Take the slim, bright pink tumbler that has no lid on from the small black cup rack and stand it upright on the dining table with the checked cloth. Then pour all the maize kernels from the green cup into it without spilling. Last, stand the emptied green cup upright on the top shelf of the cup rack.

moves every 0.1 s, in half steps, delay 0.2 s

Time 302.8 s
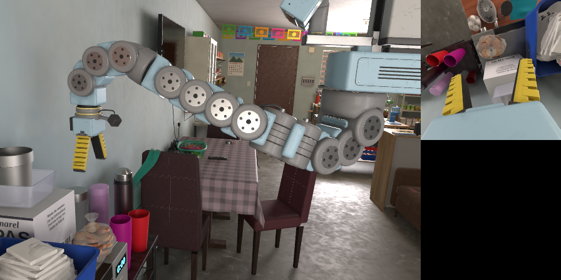C513 R423569463500600500488500401092e479512455

hold
R497496512502498506500e508504494
R497490530501494514500e520514493
R492484546505484522500
R486478557511476528500
R481472559515470533500
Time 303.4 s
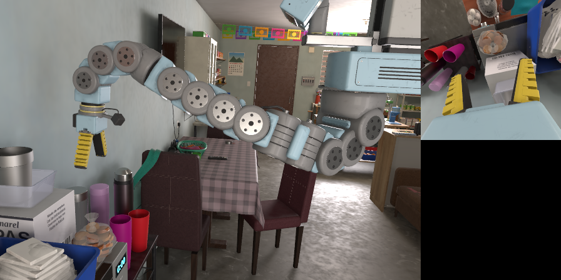C513 R423567467493600500492500400092e481513454

R481472559519464531500
R484476553521462527500
R486484549525460523500
R490488546527460519500e524528509
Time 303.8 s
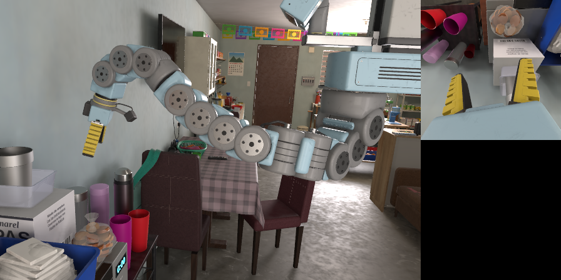C513 R419561480470595506515511402092e486522456

R492492544529460517500e528528511
R496496540529460515500e529540521
R504502540532462511500e525548529
R505502534530468509500e524556543
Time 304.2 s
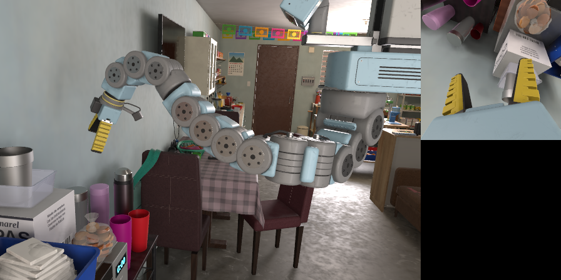C513 R417559490454588513540533415092e490529460

R505506526524474505500e518558559
R507510520520478503500e513550563
R507512516520478503500e515544561
R511516520524472501500e521546573
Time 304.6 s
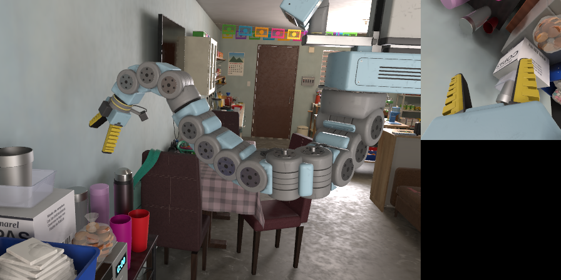C513 R418559496446582518555551434092e495540470

R517520527530466499500e524550589
R523528529532462497500e526548593
R525534525532462493500e529546581
R529538525534464491500e531544567
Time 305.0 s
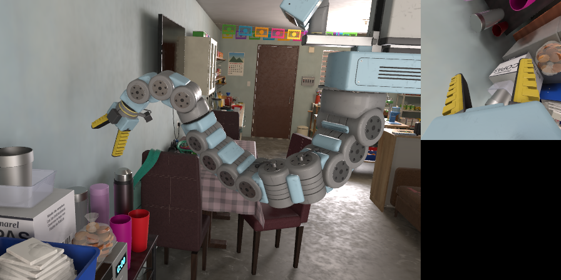C513 R421562500442578523565562456092e500550485

R531538523532464491500
R533540521532464491500
R535540520534464489500e534538549
R537544518535466487500
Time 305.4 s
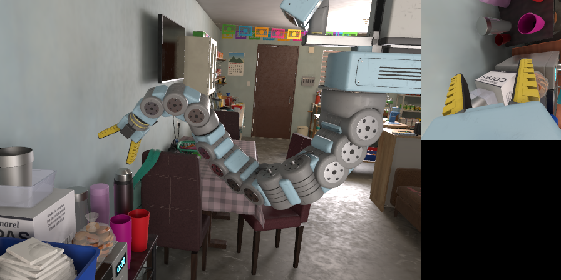C513 R427569505439574527576565493092e507560500

R537546518533466487500
R539546518533466485500
R541546514535466483500
R542548512533468483500
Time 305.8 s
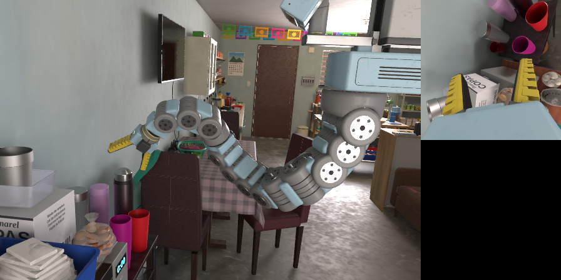C513 R435578509437571531578556530092e515567509

R542548512533468483500
R542550512533466483500
R542548512533468483500
R540546508531470481500
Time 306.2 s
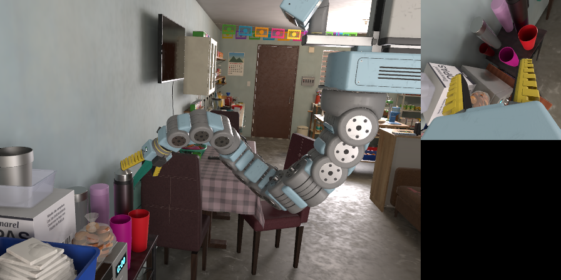C513 R445590512438570534570531564092e526572516

R538544506529472483500e524552505
R528534505523476487500e516554501
R520522503514484491500e516518505
R510510506
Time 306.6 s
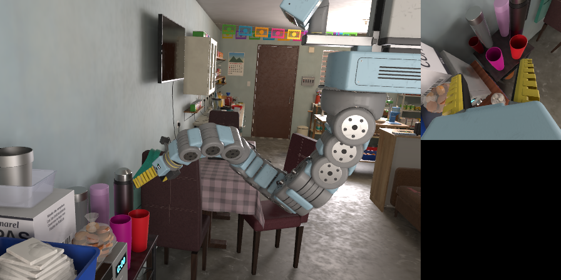C513 R454599513438569537556506583092e535579519

hold
hold
hold
R486526505500498498500e494520494
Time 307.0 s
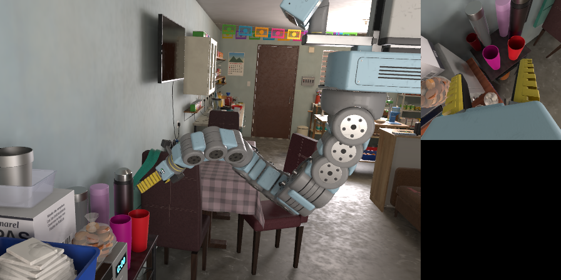C513 R456601514438569537552500585092e537581520

R471552513498498496500e489544486
R461574518496500494500e481560477
R453582520496498494500e479562475
R453590522496498494500e477564473
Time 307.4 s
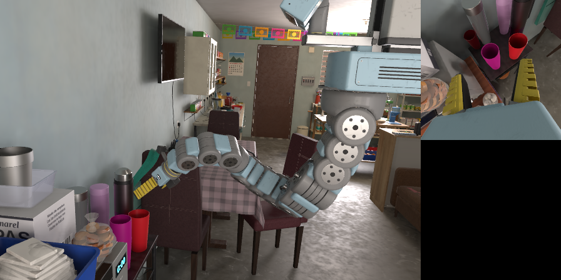C513 R453607515440571536551500586092e536586518

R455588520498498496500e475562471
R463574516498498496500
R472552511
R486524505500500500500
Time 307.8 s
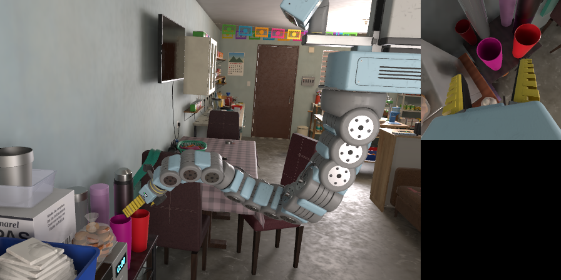C513 R441629520444576533550500587092e530599512

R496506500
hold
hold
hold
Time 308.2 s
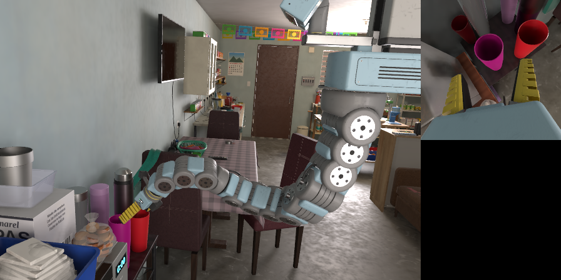C513 R438634521445577532550500587092e527602510

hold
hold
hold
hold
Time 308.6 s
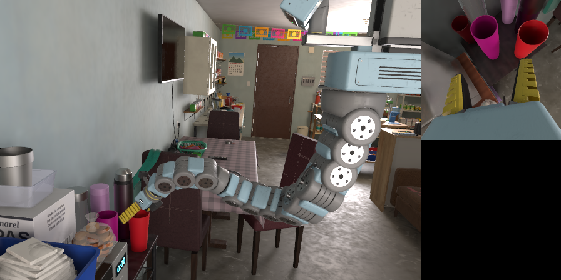C513 R438633521445577532550500587092e528602510

hold
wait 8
R475502513502502502500
R449504526502504504500
R433500533502506504500
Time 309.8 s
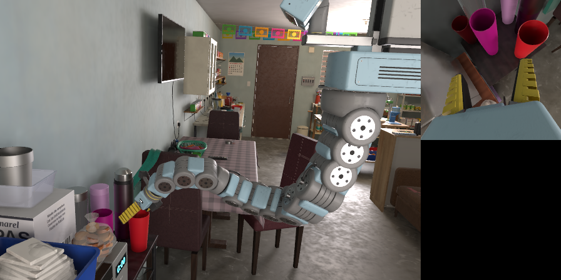C513 R438634522444577532550500586092e528602510

R426502537504506506500
R433502531506506506500
R449502526506506504500
R471500515
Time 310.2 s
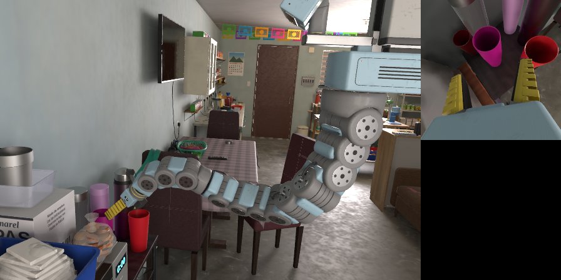C513 R424634529444575535553501585092e516601505

hold
R502502500
hold
R498502502
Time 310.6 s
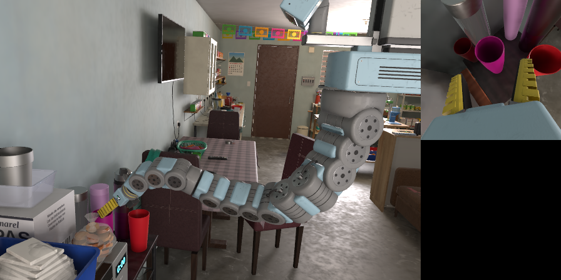C513 R417635532443573537555500583092e509599499

R490512508
R477526517
R467544527500502502500e463514484
R457554530500502502500e455518486
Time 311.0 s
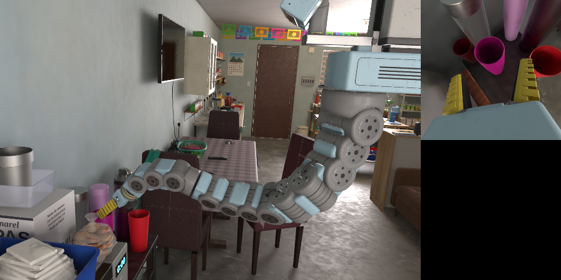C513 R416636533443573538555500583092e508599499

R459556528e450506488
R461542522e454492492
R473534519e464490498
R479524513e476490501
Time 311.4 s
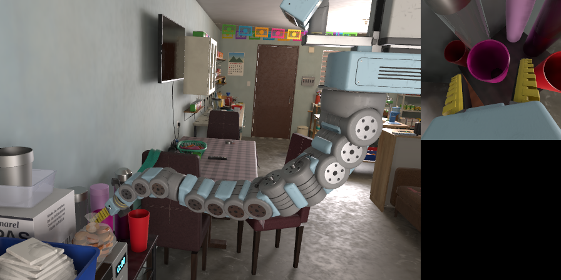C513 R406648540444573538556500583092e498601495

R488514505
R494506504
R500508502
hold
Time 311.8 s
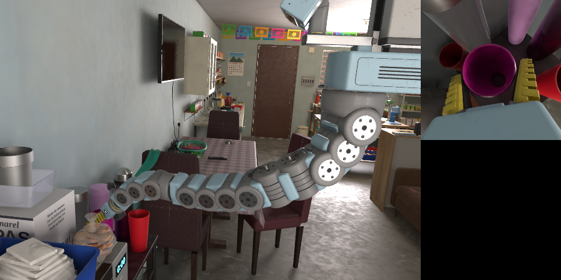C513 R402653542443573538556500583092e491598495

hold
R500498498500498500473
R498498500
R500500502500500500500
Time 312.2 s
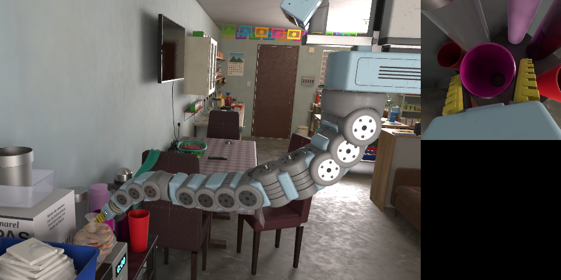C513 R402654543443573538556500583092e491597495

hold
R500500500
hold
hold
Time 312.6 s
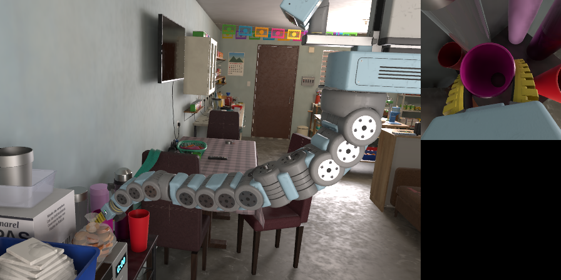C513 R402653542443573538555500583076e491598495

R500474500
R504444498
R512422497e522480501
R522412493500498500500e526470503
